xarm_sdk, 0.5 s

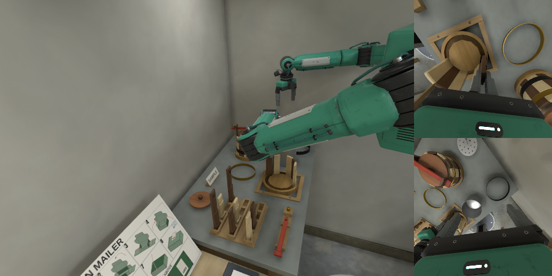R 662 -347 342, 0 -1 -100, -22 -97 1, 110. L 581 -61 151, -1 -1 -100, 98 -17 -1, 10. Base. Camera 26 809 770, 69 -58 -44, -68 -72 -11
right.set_servo_cartesian([661.6, -346.8, 341.8, 179.5, -0.2, -12.9])
right.set_gripper_position(850)
left.set_servo_cartesian([580.6, -60.7, 150.7, -179.6, 0.4, 80.0])
left.set_gripper_position(75)
base.move(0.0, 0.0, 0.0)

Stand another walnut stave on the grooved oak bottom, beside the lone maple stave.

right.set_servo_cartesian([661.7, -347.7, 341.5, 179.5, -0.2, -12.9])
left.set_servo_cartesian([576.8, -64.9, 149.4, -179.8, 0.2, 80.2])
left.set_gripper_position(0)
base.move(0.0, -0.1, 0.0)
